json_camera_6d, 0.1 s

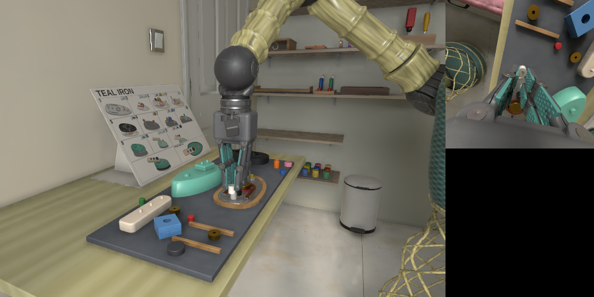R 27 65 611, 0 97 25, -91 -10 41, 14. Camera 306, 0 -97 -25
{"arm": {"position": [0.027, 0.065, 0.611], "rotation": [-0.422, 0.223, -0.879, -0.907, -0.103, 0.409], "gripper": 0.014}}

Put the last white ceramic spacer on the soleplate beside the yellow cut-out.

{"arm": {"position": [0.042, 0.047, 0.659], "rotation": [-0.422, 0.230, -0.877, -0.907, -0.100, 0.410], "gripper": 0.010}}
